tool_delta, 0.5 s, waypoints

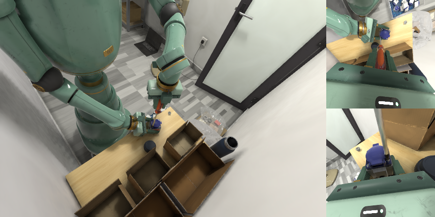R 99 693 347, 90 41 15, 16 1 -99, 51. L 78 466 326, 0 100 0, 98 0 19, 23. Base. Camera 1461, 16 82 55, 98 -20 0

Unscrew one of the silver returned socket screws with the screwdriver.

R501500500500500500490 L499498505500500387477 B500500500
